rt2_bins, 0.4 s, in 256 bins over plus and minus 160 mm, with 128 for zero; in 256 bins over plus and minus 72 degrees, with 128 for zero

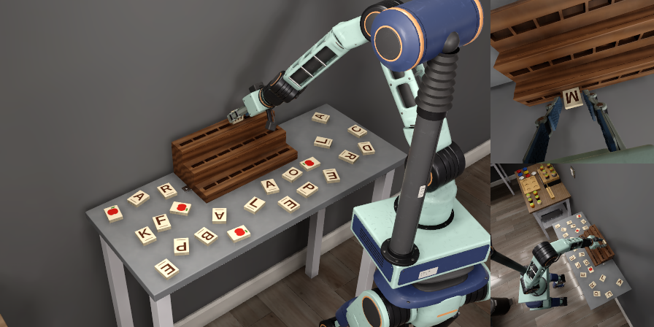R 604 290 156, 68 21 -70, -29 96 1, 51. Base. Camera -923 831 1245, 74 -27 -62, -34 -94 0

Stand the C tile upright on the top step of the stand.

0 123 126 133 128 128 128 158 128 128 128
